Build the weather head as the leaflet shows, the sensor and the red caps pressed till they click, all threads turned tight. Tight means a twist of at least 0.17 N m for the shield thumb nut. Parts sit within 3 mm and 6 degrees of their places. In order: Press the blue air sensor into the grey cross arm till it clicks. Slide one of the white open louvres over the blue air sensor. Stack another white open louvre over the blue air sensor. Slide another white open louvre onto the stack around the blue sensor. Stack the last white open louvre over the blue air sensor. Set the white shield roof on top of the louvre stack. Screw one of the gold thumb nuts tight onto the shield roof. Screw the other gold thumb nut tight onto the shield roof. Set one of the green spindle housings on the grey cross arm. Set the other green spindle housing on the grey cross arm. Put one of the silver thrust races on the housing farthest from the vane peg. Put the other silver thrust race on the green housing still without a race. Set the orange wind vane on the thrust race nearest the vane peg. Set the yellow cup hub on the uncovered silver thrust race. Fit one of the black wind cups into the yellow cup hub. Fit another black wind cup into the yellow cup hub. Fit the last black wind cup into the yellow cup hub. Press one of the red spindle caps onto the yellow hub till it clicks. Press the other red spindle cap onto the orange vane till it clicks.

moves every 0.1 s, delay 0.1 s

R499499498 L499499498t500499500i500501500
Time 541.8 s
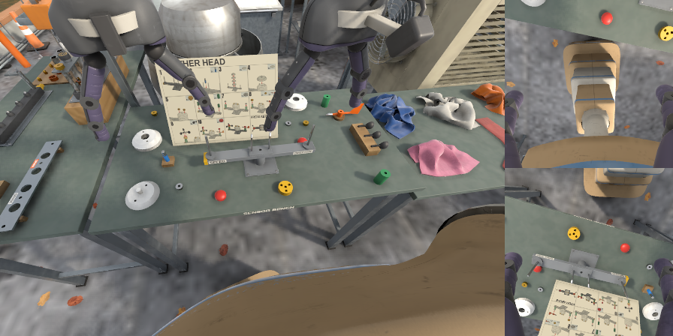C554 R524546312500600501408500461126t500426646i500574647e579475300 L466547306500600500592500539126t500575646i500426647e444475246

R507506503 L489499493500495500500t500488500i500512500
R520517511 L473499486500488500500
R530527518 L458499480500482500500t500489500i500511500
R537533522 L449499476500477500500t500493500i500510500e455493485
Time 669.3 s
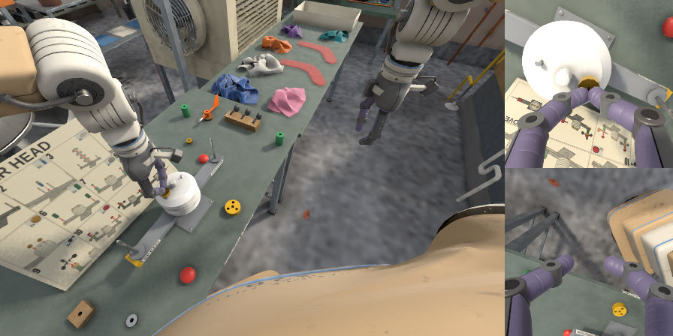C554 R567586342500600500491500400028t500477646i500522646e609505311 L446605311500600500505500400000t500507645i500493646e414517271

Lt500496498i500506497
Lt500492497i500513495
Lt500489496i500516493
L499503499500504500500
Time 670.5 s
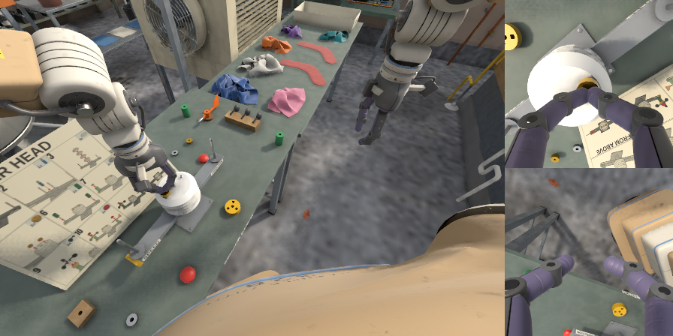C554 R566586342500600500491500400028t500477646i500522646e608505311 L445606311500600500407500464000t500505645i500494646e416512271

L500503499500558500500
L500503499500558499500
L500503499500557499500
L501503498501558500500e503501501
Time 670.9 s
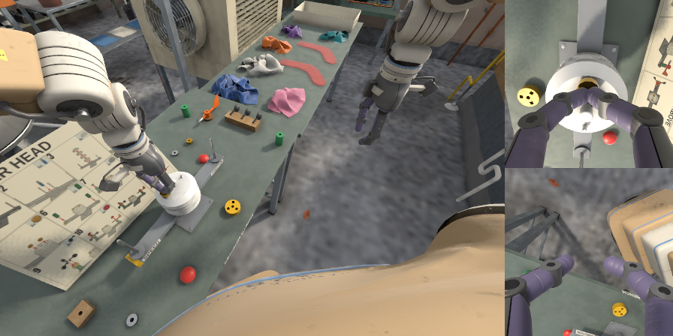C554 R567586342500600500491500400028t500477646i500522646e608505311 L445606311500600499410500544000t500505645i500494646e419507270

L501503498501559500500
L501503498500558500500e502503502
L501503498500558500500e500505502
L500503498500558500500e499506502
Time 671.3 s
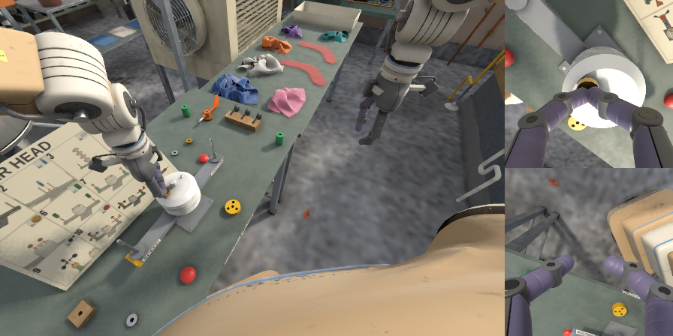C554 R567586342500600500491500400028t500477646i500522646e608505311 L445606311499600500473500596000t500505645i500494646e420506270

L500503497500558500500
L500503497499558500500e502503502
L500503497499557500500e500506503
L499503497500558500500
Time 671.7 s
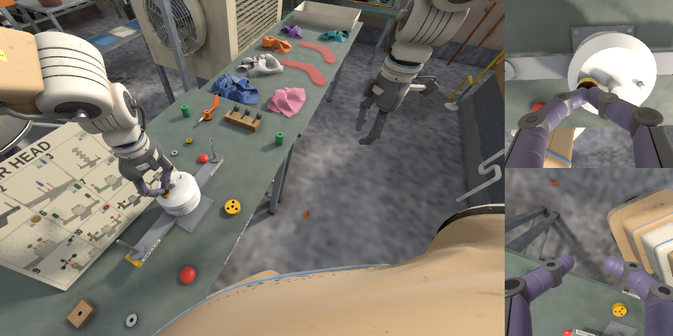C554 R567586342500600500491500400028t500477646i500522646e608505311 L445606311500600500553500585000t500505645i500494646e420506270

L499503497500558500500e502502501
L499503497500558500500e501505502
L499503497499559500500e501505502
L499503497500559500500e502503502
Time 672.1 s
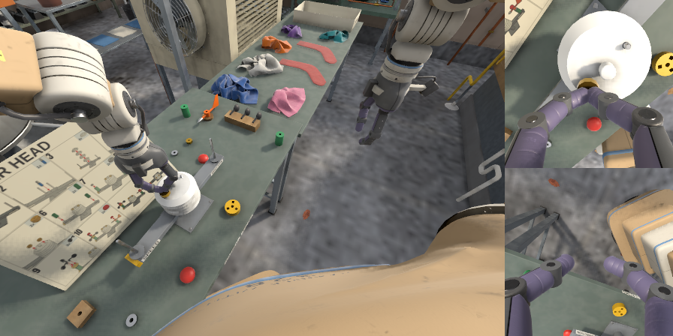C554 R566586342500600500491500400028t500477646i500522646e608505311 L445606311500600500599500517000t500505645i500494646e420506269

L499503498500559500500
L499503498500557500500
L499503498500558501500
L498502498500554501500
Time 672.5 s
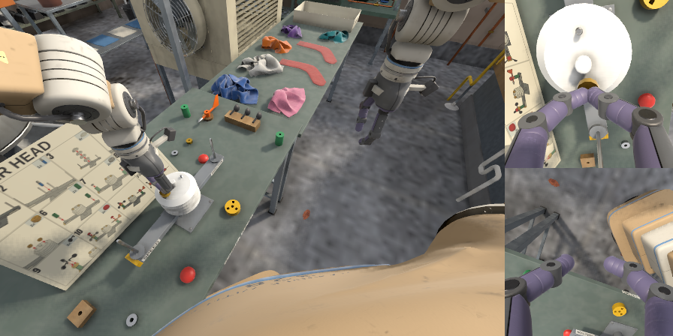C554 R566586342500600500491500400028t500477646i500522646e608505311 L446606311500600500579500438000t500505645i500494646e421504269

L498498498500536500500
L498494498
L499494498i500517492
hold
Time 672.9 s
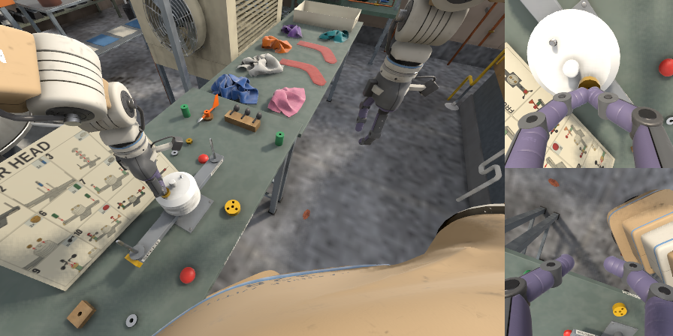C554 R566586342500600500491500400028t500477646i500522646e608505311 L445605311500600500547500412000t500505645i500494646e424501268

hold
hold
L499499499500477500500
L499499499500454500500
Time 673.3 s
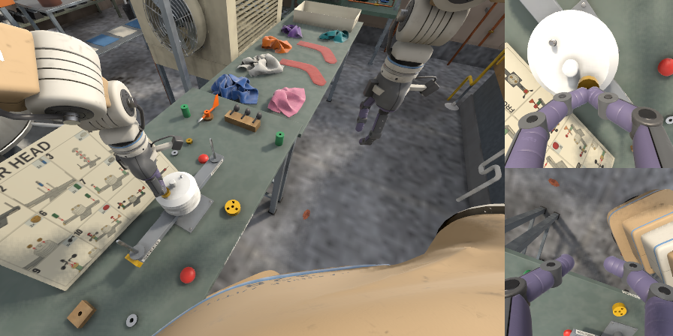C554 R567586342500600500491500400028t500477646i500522646e608505311 L445604311500600500551500414000t500505646i500494646e424501268

L499499498500446500500t500492496i500513494
L500499498500444500500t500498499i500505498
L500498499500444500500i500504498
L500499498500444500500t500498499
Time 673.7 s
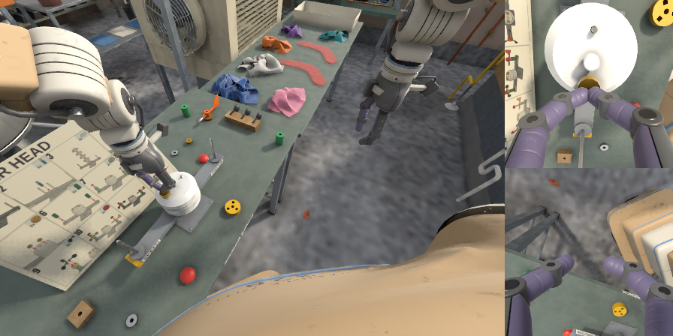C554 R567586342500600500491500400028t500477646i500522646e609505311 L446604311500600500597500477000t500506646i500494647e420505269

L499499498500444500500
L499499498500444500500
L499499498500443500500i500504498
L500499498500444500500
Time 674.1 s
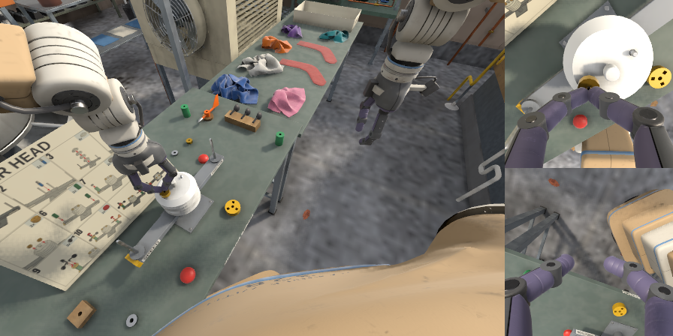C554 R567586342500600500491500400028t500477646i500522646e609505310 L445604311501600500583500556000t500506646i500493647e416510270

L500499498500444501500t500498498
L499499498500443501500
L499499498500444500500e500506502
L499499498500443500500
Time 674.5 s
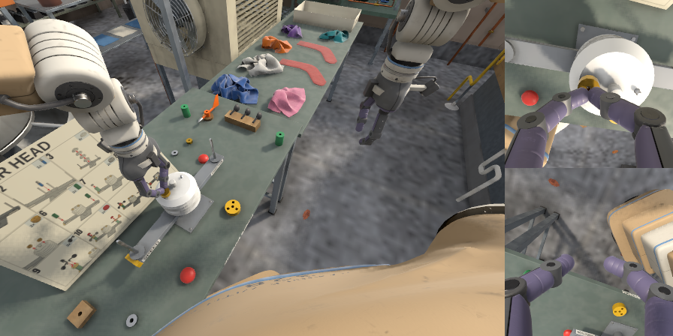C554 R567586342500600500491500400028t500477646i500522646e609505310 L445604311500600500514500599000t500507645i500493646e414515271

L500499498500443500500e502502501
L500499498500444500500e501500500
L500498499500443500500e504499501
L499499498500445500500e502501501
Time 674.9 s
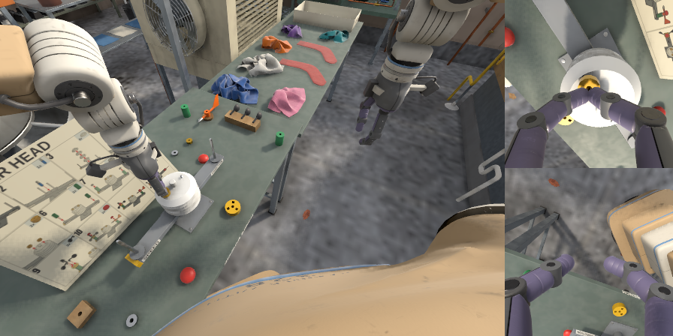C554 R567586341500600500491500400028t500477646i500522646e609505310 L446604311500600500435500576000t500507645i500494646e414515271

L499499498500445500500e503500501
L499499498500444500500e503500501
L499499498500444500500e502501501
L500499498500445500500i500503499e501500500
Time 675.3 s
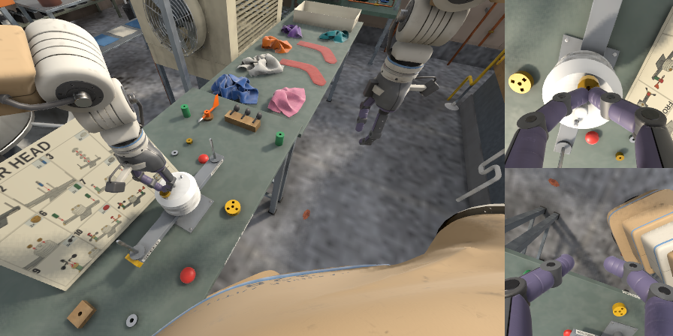C554 R567586342500600500491500400028t500477646i500522646e609505310 L445604311500600500400500505000t500507645i500494646e414515271

L500499499500443500500e502502501
L500499498500443500500e502501501
L499499498501443500500t500498499e501499500
L499499498501444500500e502501501
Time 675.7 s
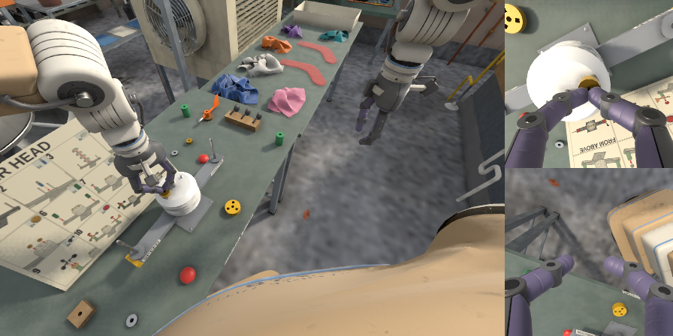C554 R567586342500600500491500400028t500477646i500522646e609505310 L446605311500600500430499429000t500507645i500493646e414515271

L499499498500445499500e501502501
L499499498500448499500
L499503498500466500500e501506502
L499508498
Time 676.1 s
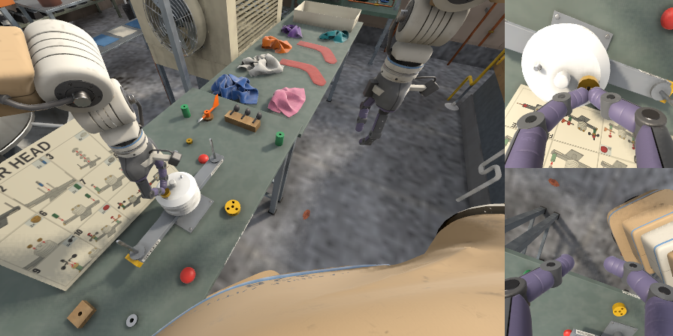C554 R567586342500600500491500400028t500477646i500522646e609505311 L445605311500600500499500400000t500507645i500493646e413516271

L500505499
L500503498t500495499i500506498
Lt500491497i500512495
Lt500489496i500515493
L500503499500504500500
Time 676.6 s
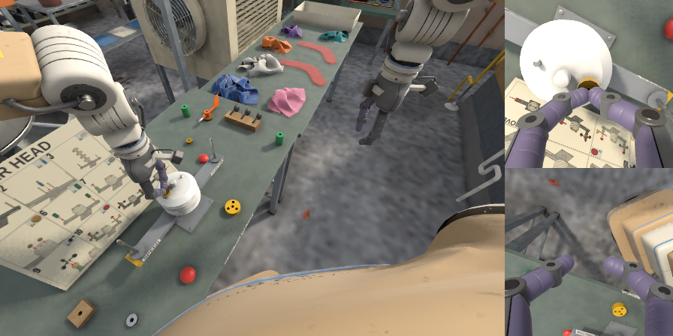C554 R567586342500600500491500400028t500477646i500522646e609505311 L445606311500600500504500400000t500507645i500494646e414517272

L500503499500523500500t500489496i500515493
L499503499501544500500
L499503499501555500500e504490498
L499503499500558500500t500489496i500516493
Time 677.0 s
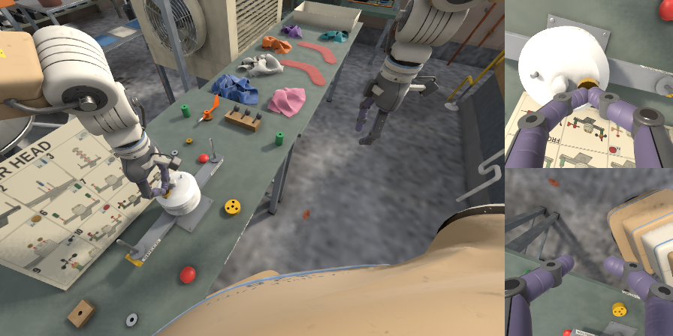C554 R567586342500600500491500400028t500477646i500522646e608505311 L446606311500600500473500404000t500505645i500494646e414515272

L499503499500557500500
L499503500500558500500t500489495
L499503500500557500500e509491499
L500503499501558500500
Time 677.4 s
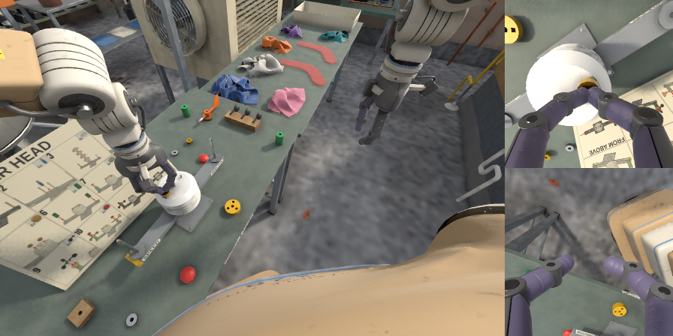C554 R566586342500600500491500400028t500477646i500522646e608505311 L445606311500600500410500456000t500505646i500494646e417511271

L500503499501557500500
L500503499500557500500
L500503499500558500500e503502502
L500503498500559500500e499506502
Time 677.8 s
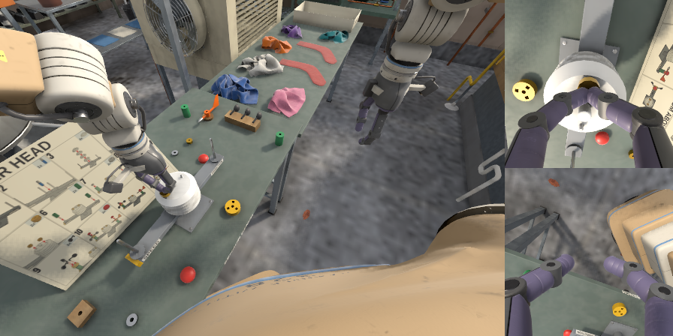C554 R567586342500600500491500400028t500477646i500522646e608505311 L445606311500600500407500536000t500505645i500494646e420506270

L499503498500558500500
L499503497500556500500e502503502
L499503497500557500500e499506503
L499503497500559500500e500504502
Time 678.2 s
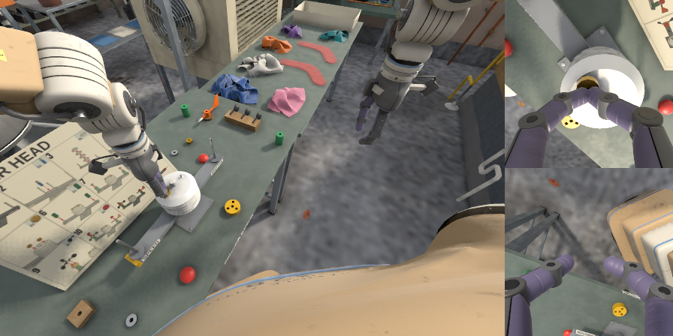C554 R566585342500600500491500400028t500477646i500522646e608505311 L445606311500600500463500593000t500505645i500494646e420506270

L499503497500557500500e502503502
L499502497500554500500e503503502
L499498497500534500500
L499494498e500500500
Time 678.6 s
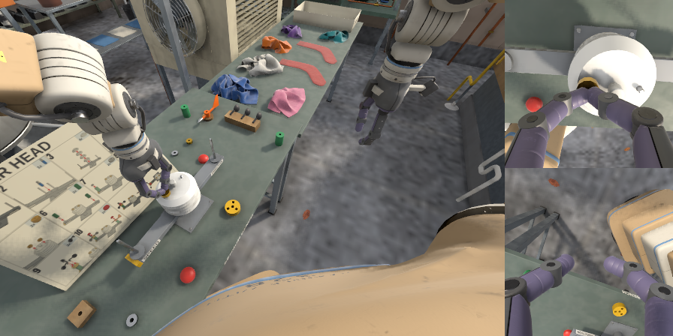C554 R566586342500600500491500400028t500477646i500522646e608505311 L445606311500600500543500590000t500505645i500494646e419506270

L500494498500503500500i500517492e499502501
L500497498
hold
hold
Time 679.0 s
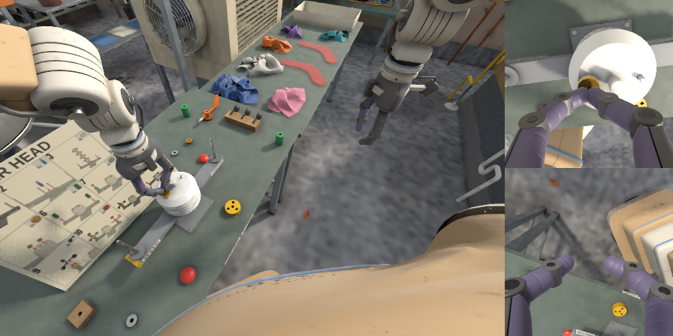C554 R567586342500600500491500400028t500477646i500522646e609505311 L445605311500600500553500585000t500505646i500494646e419506269

L499498498500477500500t500492496i500514493
L499498498500453500500t500503499i500501497
L499499498500444500500t500516501i500486500
L500499498500444500500t500520500i500480500
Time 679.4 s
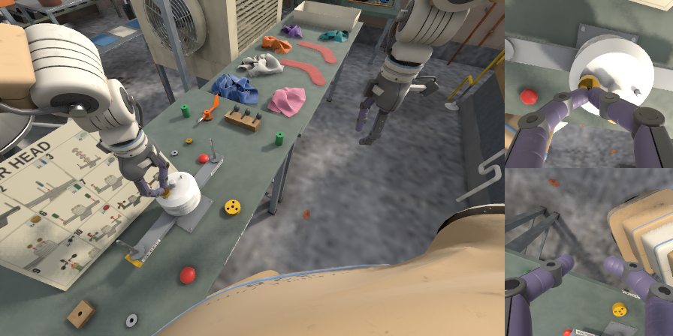C554 R567586342500600500491500400028t500477646i500522646e609505311 L445604311500600500513500599000t500507645i500494646e417508269

L500499499500443500500
L499499498500443500500t500508500i500490501
L499499498500444500500e499510503
L499499498500444500500
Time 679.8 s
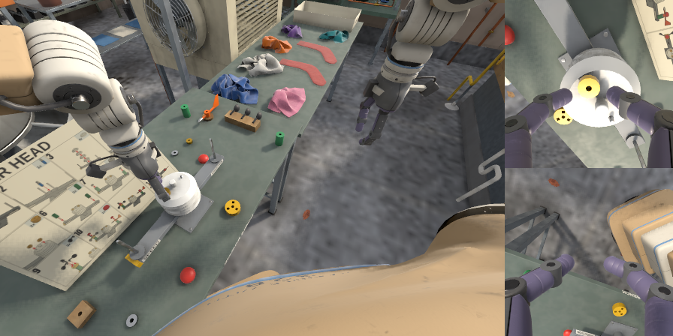C554 R567586342500600500491500400028t500477646i500522646e609505310 L445604311500600500434500575033t500526646i500476646e414513270

L500499498500444500500e503503502
L500499498500445500500e504499501
L500498499500445500500e503500501
L499499498500450500500e501503501
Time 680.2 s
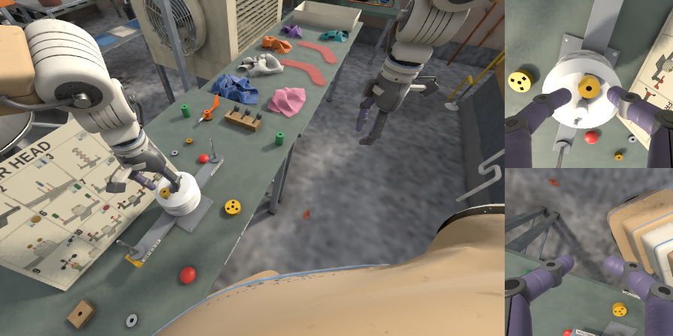C554 R567586342500600500491500400028t500477646i500522646e609505310 L446604311500600500400500503034t500526646i500475647e414515271

L499504498500469500500e502502501
L499509498500489500500e503504502
L500510498e503504502
L499508498e502505502
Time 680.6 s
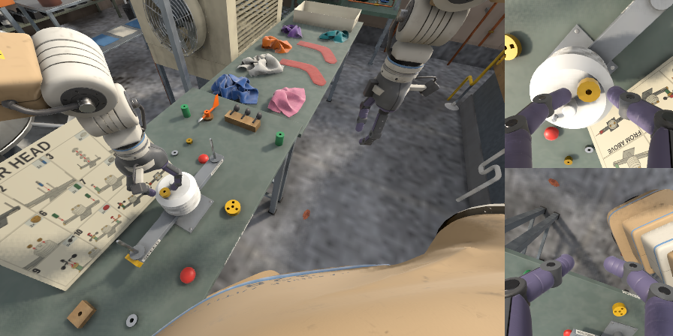C554 R567586342500600500491500400028t500477646i500522646e609505311 L445607311500600500406500465034t500526646i500475647e414516271

L499504499
hold
L500499498
hold
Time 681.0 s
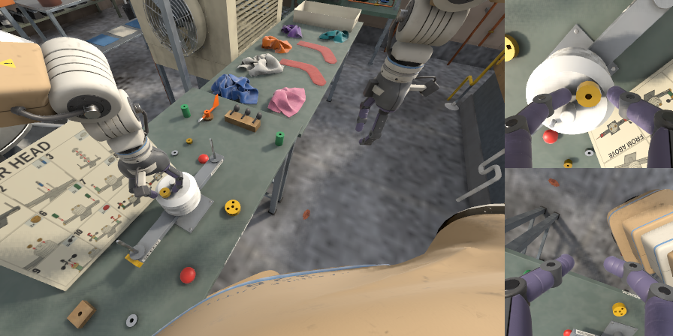C554 R567586342500600500491500400028t500477646i500522646e609505310 L445609311500600500406500466034t500526646i500475647e415517272

Lt500495500i500505500
hold
Lt500495500i500506500
Lt500495500i500506500
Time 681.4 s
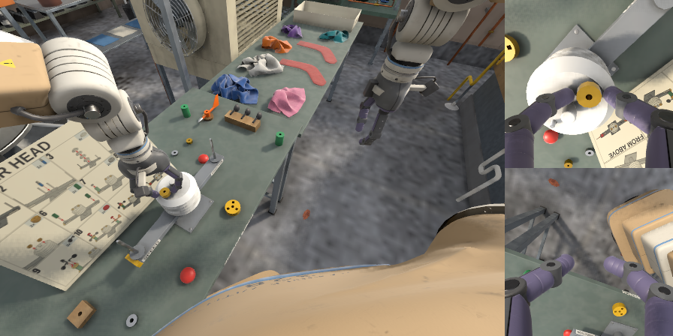C554 R567586342500600500491500400028t500477646i500522646e609505311 L446609311500600500406500466026t500522646i500479647e415517272

Lt500495500i500506500
Lt500499500i500501500
Lt500485494i500523490
Lt500471484i500542473
Lt500461474i500552457
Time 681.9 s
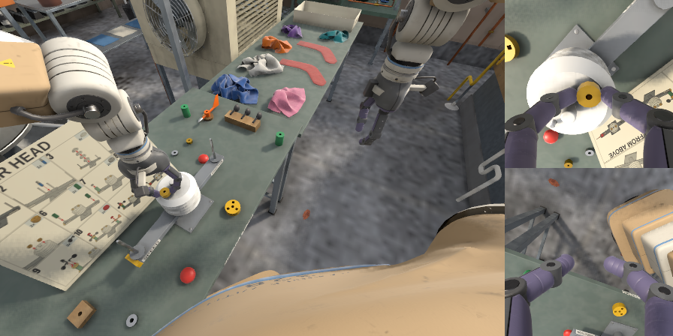C554 R567586342500600500491500400028t500477646i500522646e609505311 L446609311500600500406500466019t500518646i500483647e415517272

Lt500463475i500551459
Lt500463476
hold
Lt500464477
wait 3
L500497499
hold
hold
L500497498500517500500
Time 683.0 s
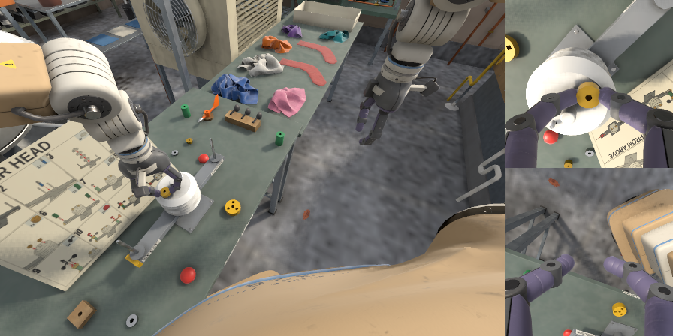C554 R567586341500600500491500400028t500477646i500522646e609505310 L446609311500600500406500466016t500516645i500484646e415517272

L500497498500534500500
L500497499500542500500
L500497498500543500500
L500497498500536500500
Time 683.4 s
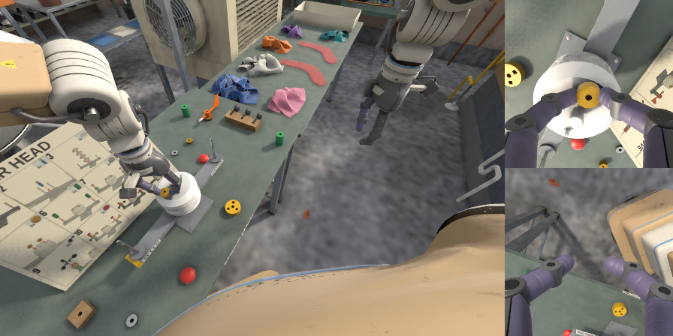C554 R567586341500600500491500400028t500477646i500522646e609505310 L446609311500600500400500506016t500516645i500484646e416515271

L500497498500528500500
L500497498500518500500
L500497498501510500500
L500497498501504500500
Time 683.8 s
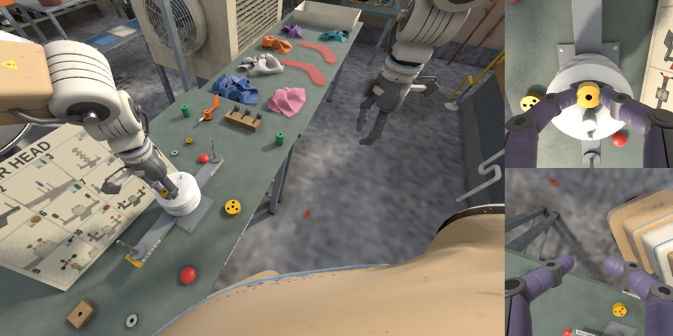C554 R567586341500600500491500400028t500477646i500522646e609505310 L446609311500600499411500546016t500516645i500484646e417513271

hold
hold
L500497498500517500500e506495500
L500497498500531500500
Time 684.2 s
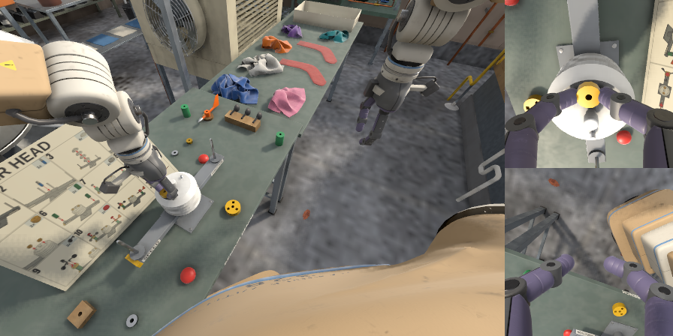C554 R567586341500600500491500400028t500477646i500522646e609505310 L446609311500600500413500549016t500516645i500484646e417513271

L500497498500527500500
L500497498500514500500
hold
hold
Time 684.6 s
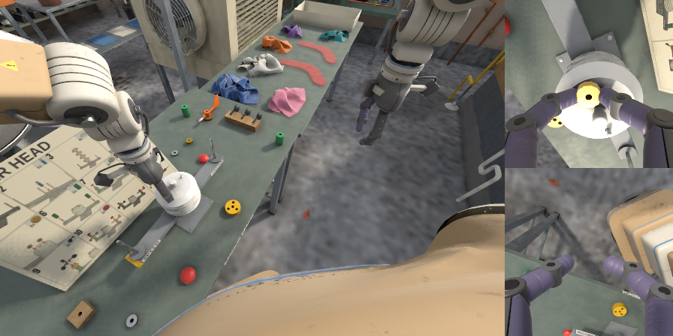C554 R567586341500600500491500400028t500477646i500522646e609505310 L446609311500600500434500575016t500516645i500484646e418510270

L500497498500517500500
L500497498500531500500
L500497498500527500500
L499497498501514500500
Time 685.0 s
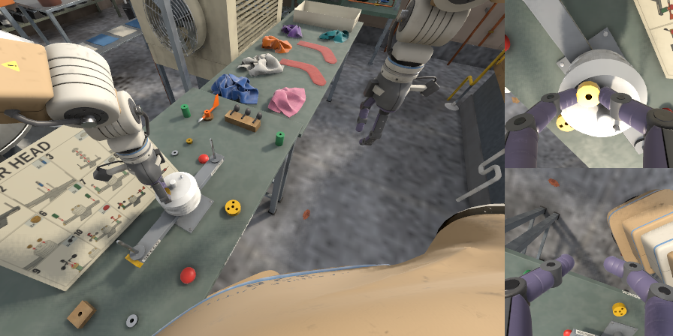C554 R567586341500600500491500400028t500477646i500522646e609505310 L446609311500600500453500588016t500516645i500484646e419509270

L499497498501505500500
L499497498500502500500
hold
hold
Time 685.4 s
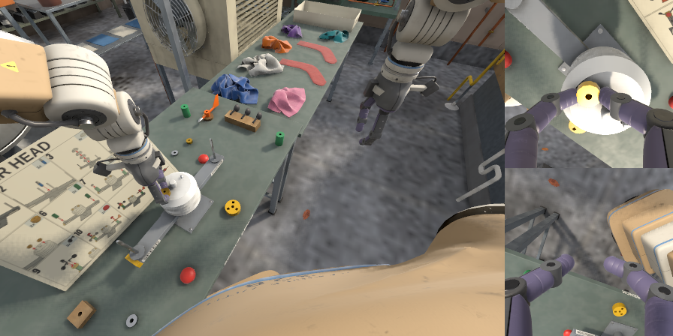C554 R567586341500600500491500400028t500477646i500522646e609505310 L446609311500600500465500594015t500516645i500484646e419509270

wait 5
Lt500480491i500531484
Lt500501500i500501500
L499497498t500502500i500498500
Lt500504500i500496500
Lt500505500i500494500
